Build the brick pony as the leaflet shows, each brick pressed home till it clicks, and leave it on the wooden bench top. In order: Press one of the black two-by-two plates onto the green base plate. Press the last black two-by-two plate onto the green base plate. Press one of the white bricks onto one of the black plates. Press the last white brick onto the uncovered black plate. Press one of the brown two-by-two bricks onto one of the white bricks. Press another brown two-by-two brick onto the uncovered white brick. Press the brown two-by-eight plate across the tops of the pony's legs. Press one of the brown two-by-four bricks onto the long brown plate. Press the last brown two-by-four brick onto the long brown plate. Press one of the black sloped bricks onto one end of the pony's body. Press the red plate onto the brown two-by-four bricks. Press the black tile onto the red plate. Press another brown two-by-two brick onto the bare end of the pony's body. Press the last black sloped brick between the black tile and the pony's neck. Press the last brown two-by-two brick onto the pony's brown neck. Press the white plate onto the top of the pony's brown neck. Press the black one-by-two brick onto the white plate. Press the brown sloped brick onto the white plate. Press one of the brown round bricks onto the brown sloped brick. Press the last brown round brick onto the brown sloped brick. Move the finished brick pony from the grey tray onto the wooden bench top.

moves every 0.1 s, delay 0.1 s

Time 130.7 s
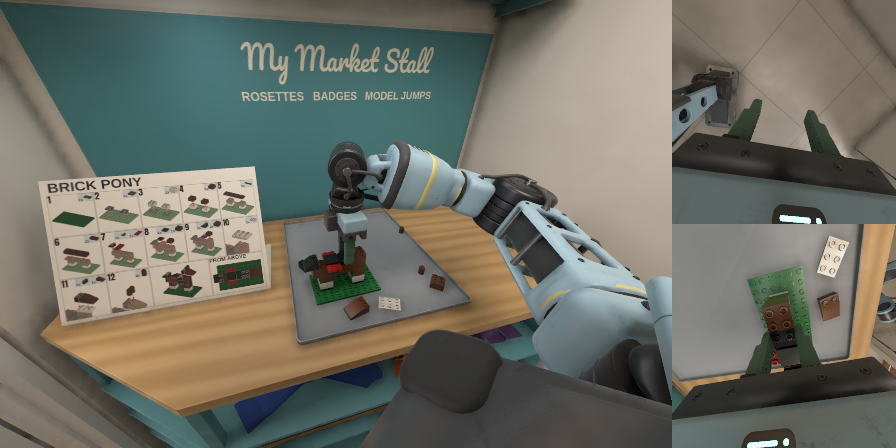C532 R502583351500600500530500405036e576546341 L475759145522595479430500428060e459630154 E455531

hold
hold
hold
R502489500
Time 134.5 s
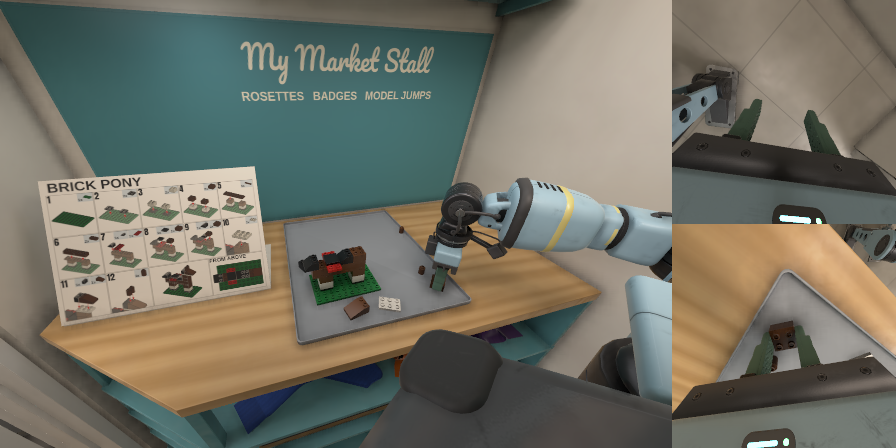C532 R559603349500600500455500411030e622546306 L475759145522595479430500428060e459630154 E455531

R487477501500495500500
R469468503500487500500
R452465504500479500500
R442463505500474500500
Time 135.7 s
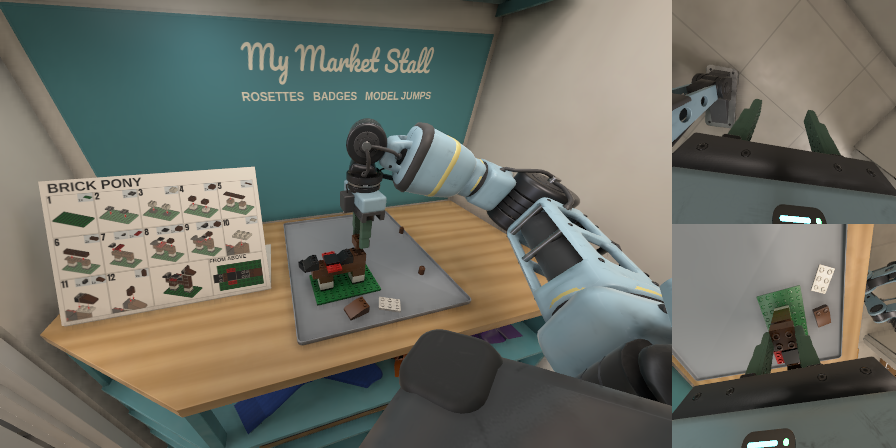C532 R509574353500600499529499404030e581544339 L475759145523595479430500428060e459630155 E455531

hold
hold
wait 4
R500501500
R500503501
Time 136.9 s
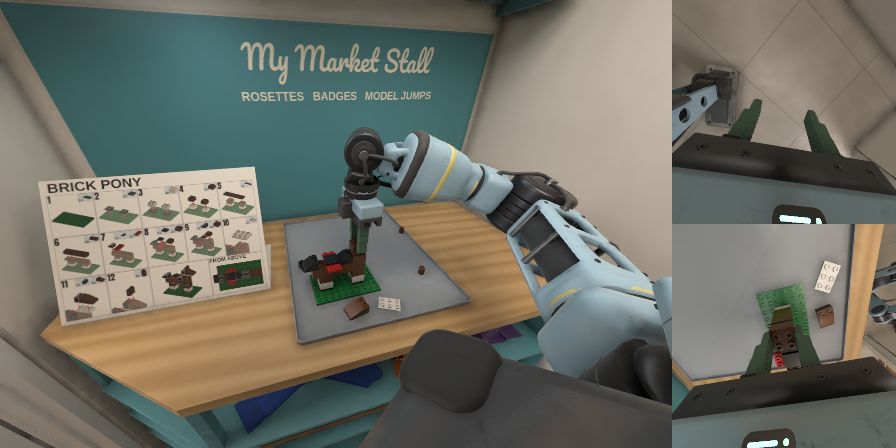C532 R509578353499600499530499405030e582545339 L475759145522595479430500428060e459630155 E455531

R501512500
R501513501499500499500
R501514501
hold
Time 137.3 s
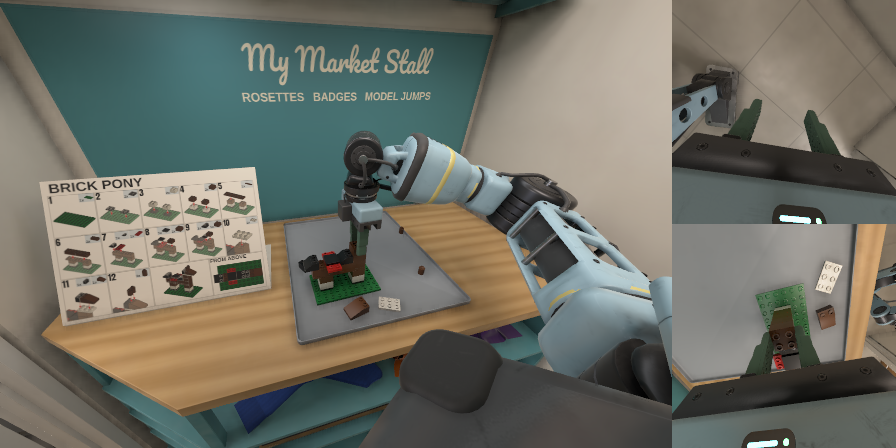C532 R509579354499600500530500405030e582546340 L475759145522595479430501429060e459630156 E455531

hold
R501507500
R500501500499500500512
R500500500
hold
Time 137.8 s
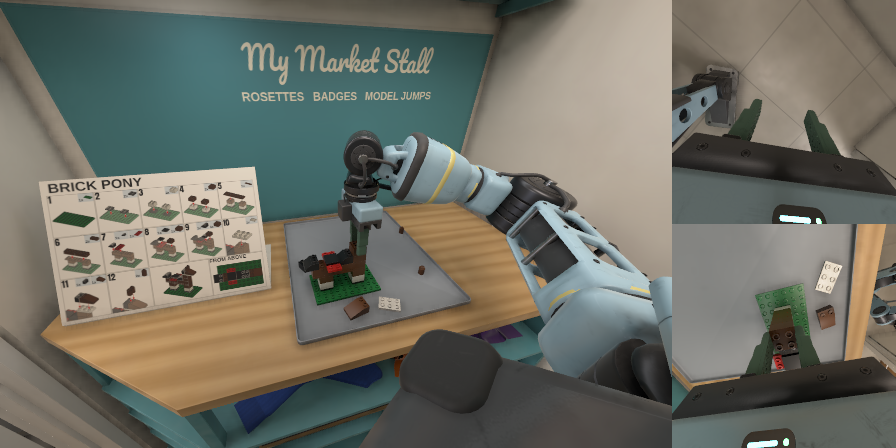C532 R509579353500600500530500405031e582545339 L475759145522595479430500428060e459630155 E455531

hold
hold
hold
R501489499500501500500
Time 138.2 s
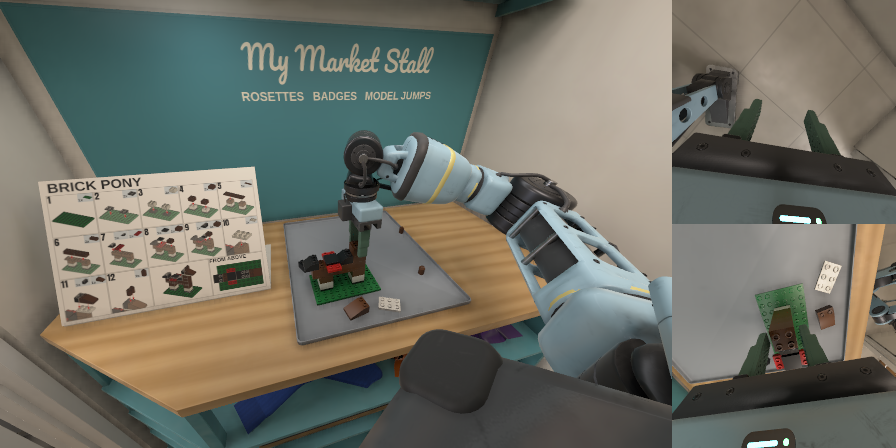C532 R509579353499600499530499405042e582545339 L475759145522595479430500429060e459630155 E455531

R504479496500503500500
R514476484501512500500
R526482471501521500503
R532499464500525500500
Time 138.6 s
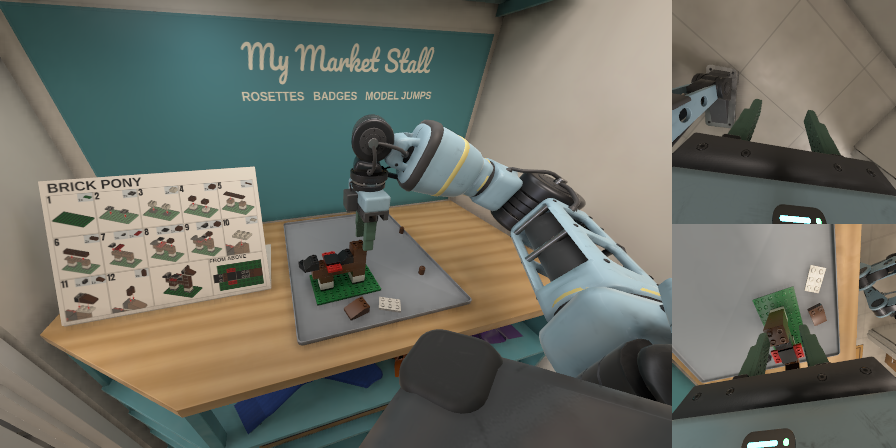C532 R513571348499600500518500402042e583544338 L475759145522595479430500429060e459630155 E455531

R531519465500524499500
R524537474500518499500
R515545483499512500500
R508543491499506500500
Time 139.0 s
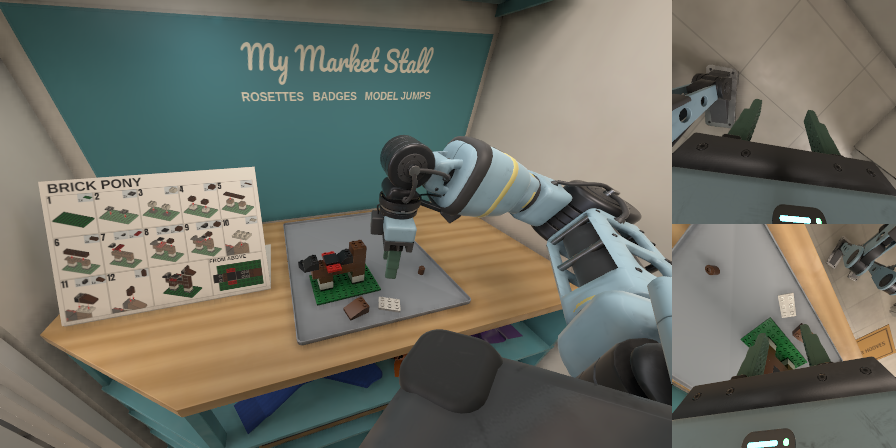C532 R525581336500600501487501401045e597545331 L475759145522595479430500429060e459630155 E455531

R503536496500502500500
R501525498
R501515499
R501507500
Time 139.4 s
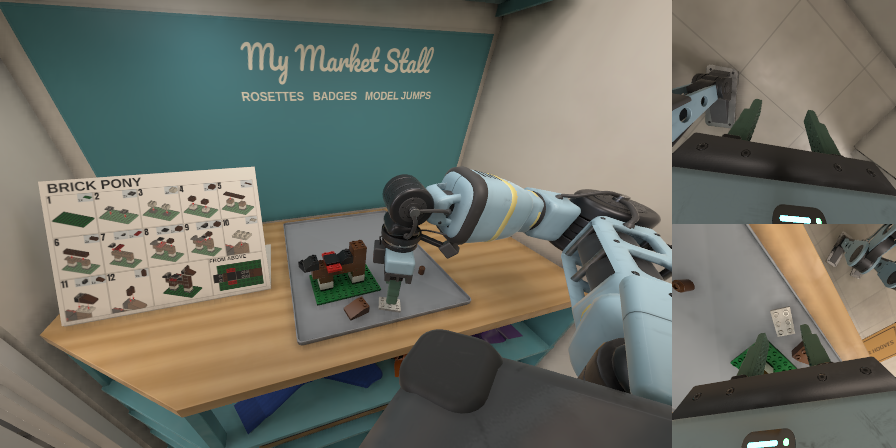C532 R526594334500600500484500401045e602548328 L475759145522595479430500428060e459630155 E455531

hold
hold
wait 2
R500508500500501500496
R501516501
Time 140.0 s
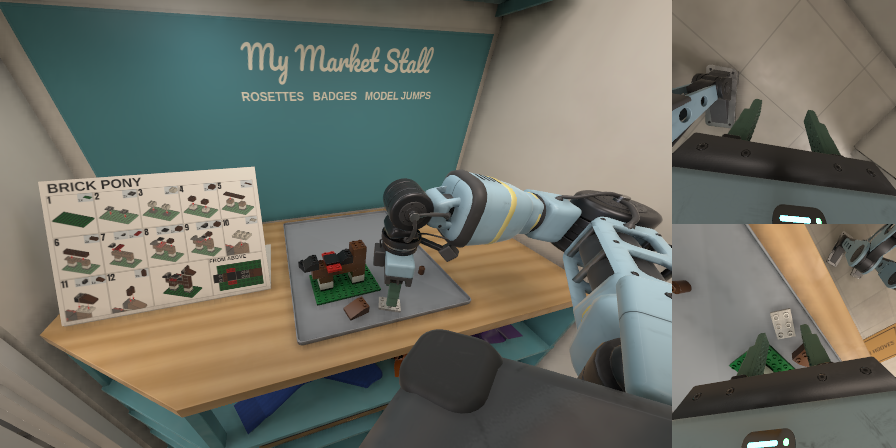C532 R526596334500600500483500401045e603548328 L475759145522595479430500429060e459630155 E455531

R501519501
R501517500
R500512499
R500507500
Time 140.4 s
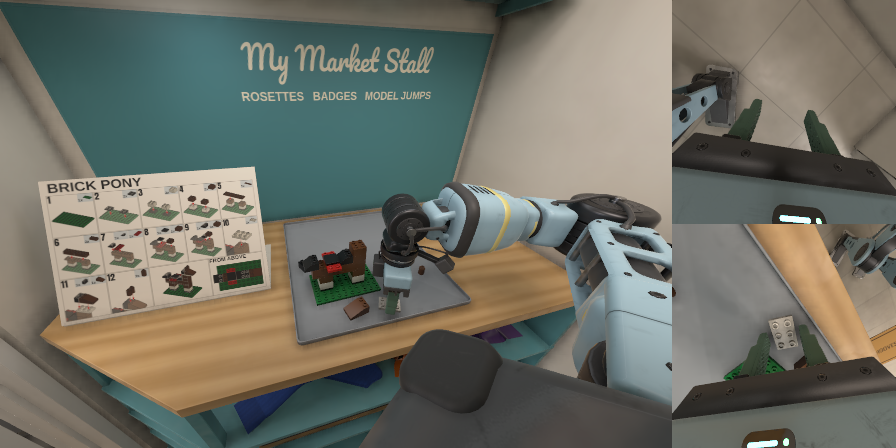C532 R526603334500600500483500402041e603549327 L475759145522595479430500428060e459630155 E455531

hold
R500501500
R500500500500500500460
hold
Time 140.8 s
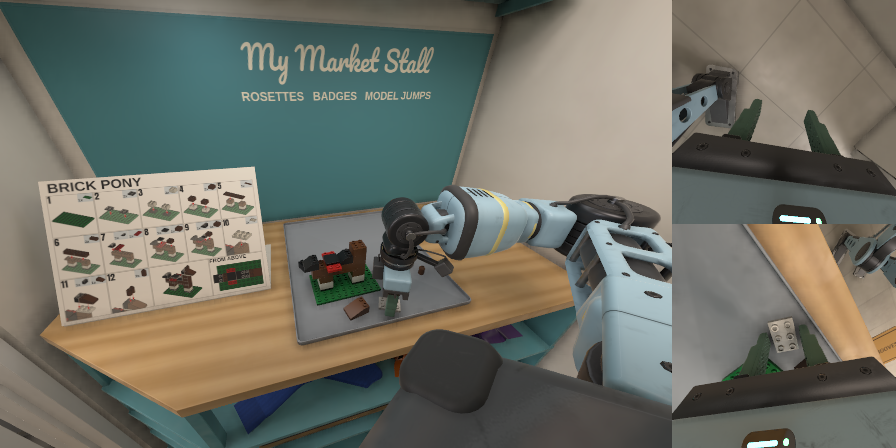C532 R526604334500600500483500402041e603549327 L475759145522595479430500428060e459630155 E455531

hold
hold
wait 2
R500489500
R499476500500499500500
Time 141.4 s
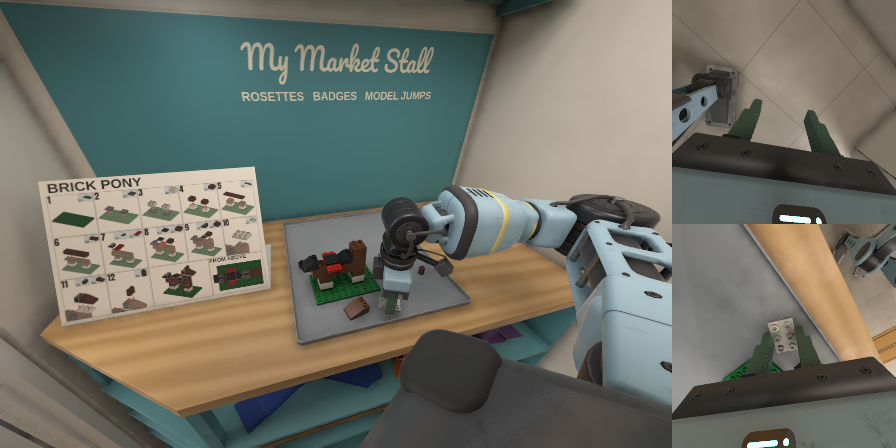C532 R526604334500600500483500402031e603549327 L475759145522595479430500428060e459630155 E455531

R497461502500498500500
R495451505500497500500
R492446511500494500500
R487447516499489500500e477490515
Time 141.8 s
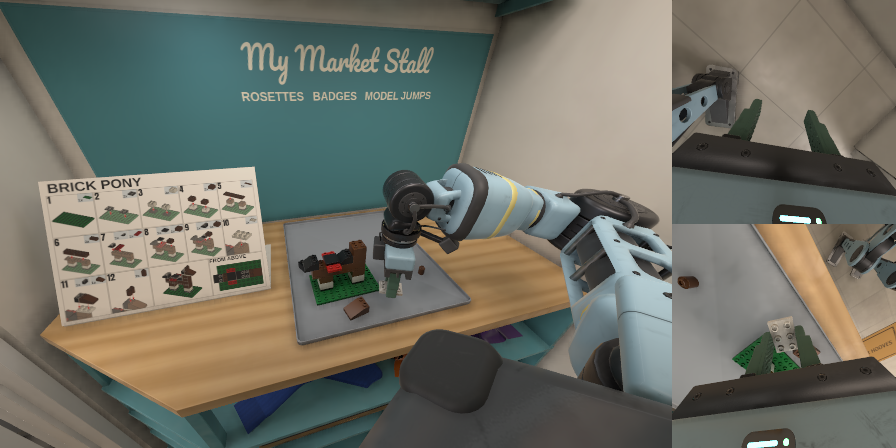C532 R525589335500600500485500401031e601547329 L475759145522595479430500428060e459630155 E455531

R479457526499482500500e469488519 Le499500497
R473470534500477500500e464490520
R473488533500477499500e467495516
R477501528501481500500
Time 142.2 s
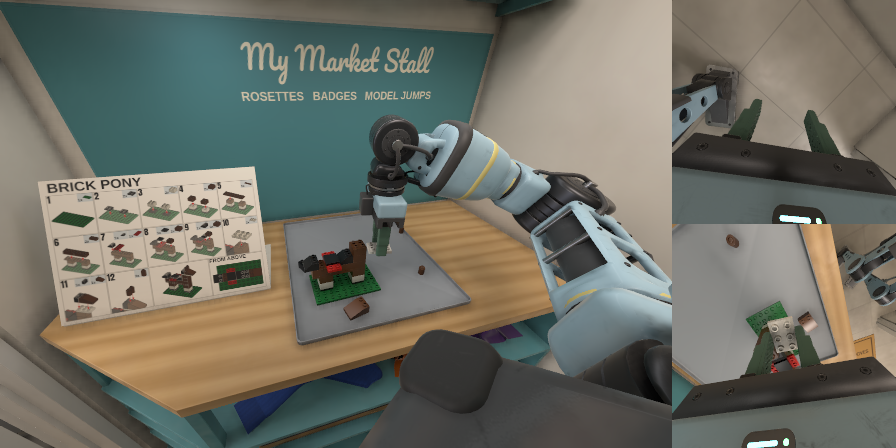C532 R517570345499600499510499401031e589543336 L475759145522595479430500428060e459630154 E455531

R486510518501488501500
R495511508
R499508502500498500500
hold
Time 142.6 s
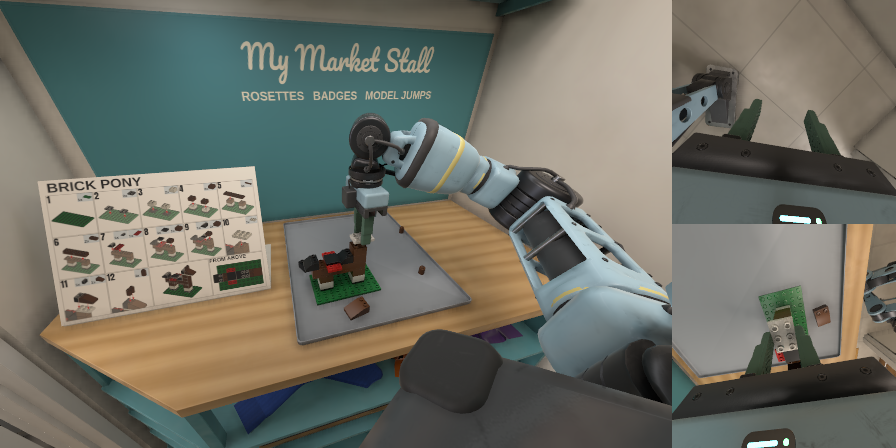C532 R511572353499600500529500404031e582543339 L475759145522595479430500428060e459630154 E455531

hold
hold
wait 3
R500501500
R501503501
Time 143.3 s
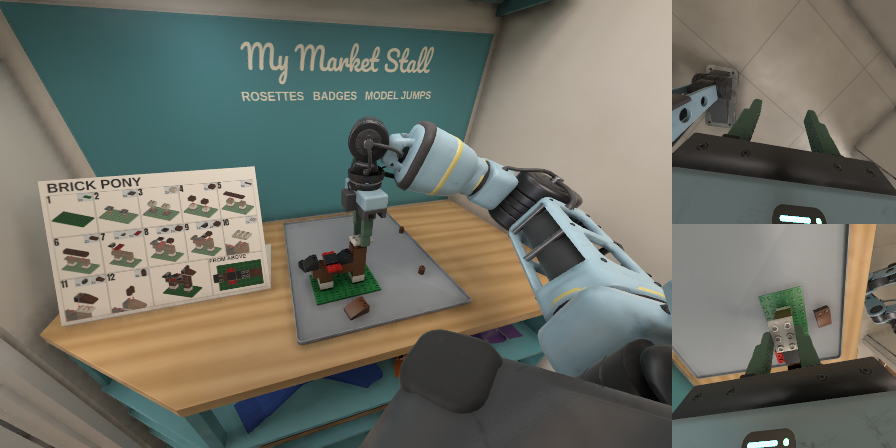C532 R510573353499600499530500405031e582543339 L475759145522595479430500428060e459630154 E455531

R501504501
R500505500
R500507499
R500509500
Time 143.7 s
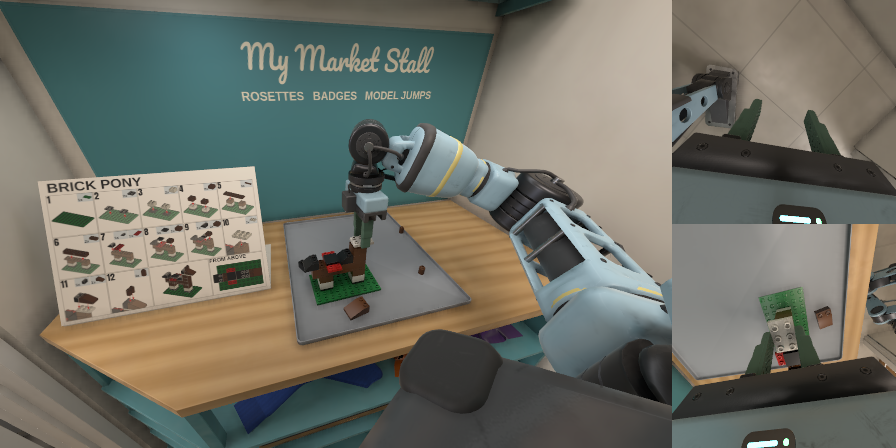C532 R511574354499600500530500404031e583544339 L475759145522595479430500428060e459630154 E455531

R501513500499500498500
R501513501
R501514501
hold
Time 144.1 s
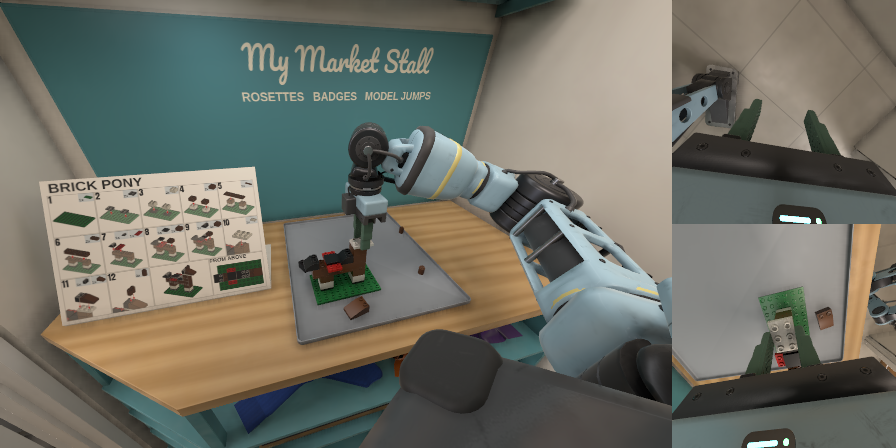C532 R511575354499600500530500404031e583544339 L475759145522595479430500428060e459630155 E455531

hold
R500507500
R500501500499500500511
R500500500
hold
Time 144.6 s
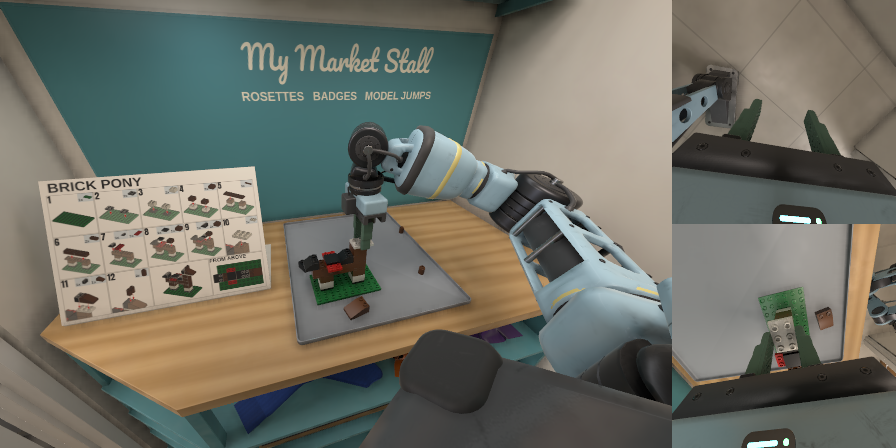C532 R511575354500600500530500404037e583544339 L475759145522595479430500428060e459630154 E455531

hold
hold
hold
R497488500500502500500
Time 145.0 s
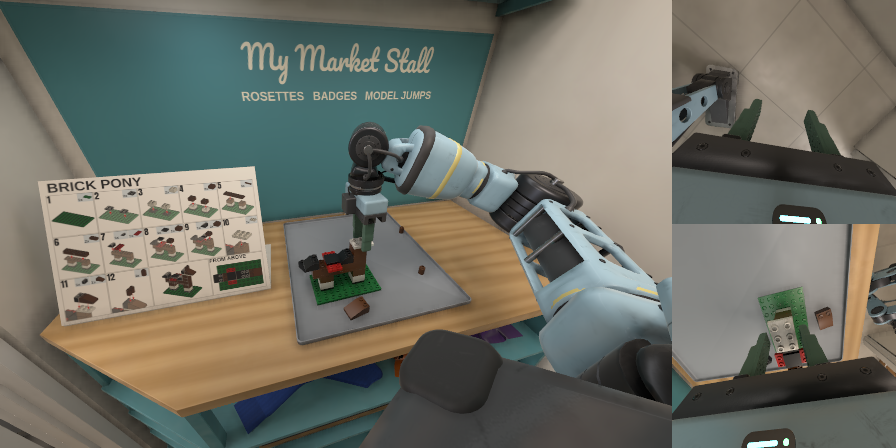C532 R511575354499600499530500404042e583544339 L475759145522595479430500429060e459630154 E455531

R492478502500507500500
R475482507501522500500
R458494512501538500487
R447512514500546500500e452496511
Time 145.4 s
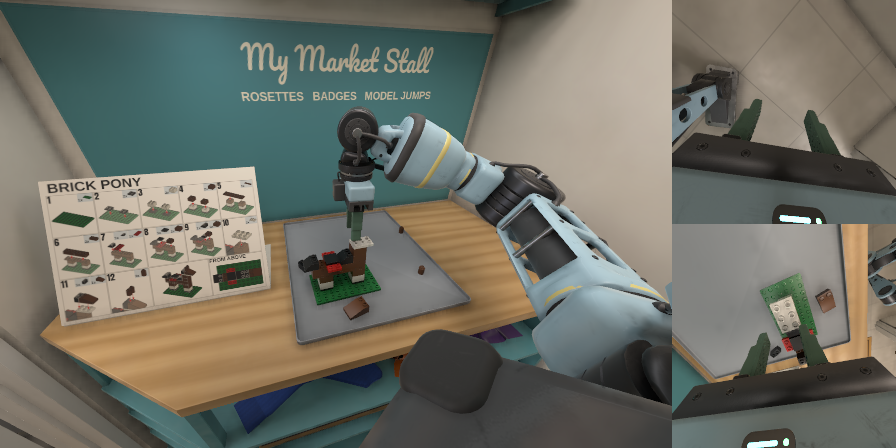C532 R503569356499600500507500400039e576542341 L475759145522595479430500428060e459630154 E455531

R445528514500548500500e453501508
R450538513501545500500
R457542511501540500500
R469540509501529500500
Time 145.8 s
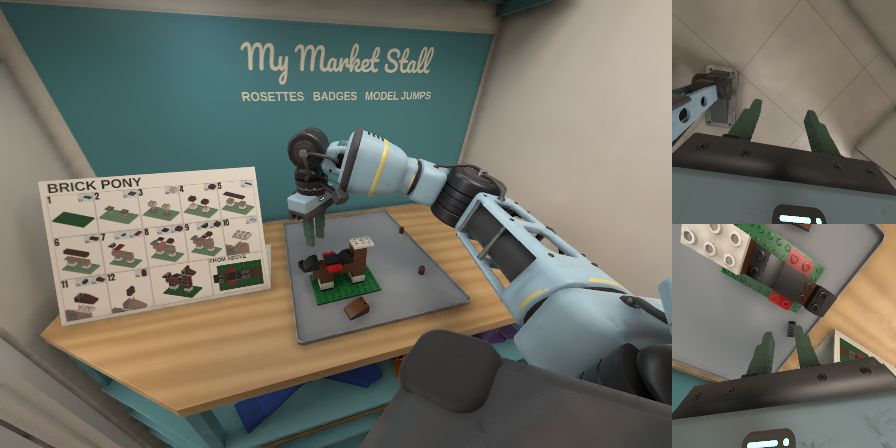C532 R481581361500600500443500418029e556543345 L475759145522595479430500429060e459630155 E455531

R481536506501518500500
R491526503501509500500
R497517501
R500508500500501501500
